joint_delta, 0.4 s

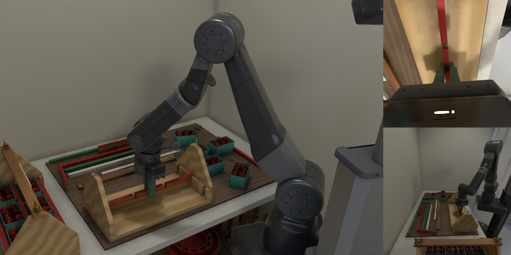R joints -55 41 98 0 41 127, 368 327 66, 0 0 -100, -95 -31 0, 12. Torso joints 455. Base. Camera -677 552 834, 85 -29 -45, -29 -95 5

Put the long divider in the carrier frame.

R500515501501486500510 B500500500
